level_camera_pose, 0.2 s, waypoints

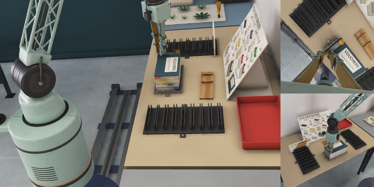R -10 818 1581, 0 100 0, 56 0 -83, 23. Camera 942, -8 56 83, 99 13 0
R497705645500600500556500417023

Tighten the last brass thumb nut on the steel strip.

R497704645500600500522500403000
